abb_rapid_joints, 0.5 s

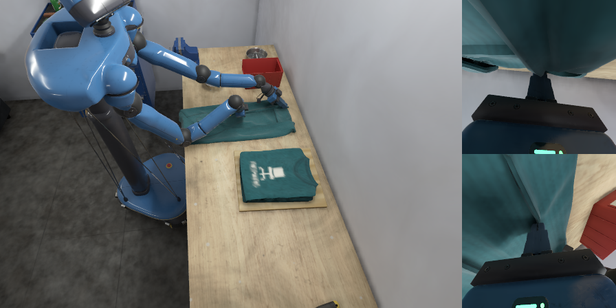R joints -17 26 94 22 -93 29, 610 34 904, 30 48 -83, 2 86 50, 2. L joints -9 55 34 14 -41 -18, 868 49 911, 72 -28 -64, 36 93 0, 2. Torso joints 605. Base. Camera 349 -1022 1991, 11 57 -81, 99 -15 3
T_ROB_R: MoveAbsJ [-17.1,26.0,94.5,21.5,-92.9,29.4], vmax, fine, tool0;
T_ROB_R: g_MoveTo 1.8;
T_ROB_L: MoveAbsJ [-9.5,55.4,34.3,13.8,-40.8,-18.1], vmax, fine, tool0;
T_ROB_L: g_MoveTo 2.1;
Set_torso [605.1];
Set_base [0.0,0.0,0.0];

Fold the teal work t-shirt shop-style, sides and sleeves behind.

T_ROB_R: MoveAbsJ [-17.7,27.5,96.3,21.2,-95.9,31.0], vmax, fine, tool0;
T_ROB_R: g_MoveTo 0.0;
T_ROB_L: MoveAbsJ [-8.3,55.4,38.2,16.6,-45.1,-21.6], vmax, fine, tool0;
T_ROB_L: g_MoveTo 0.3;
Set_base [0.1,-0.1,0.0];
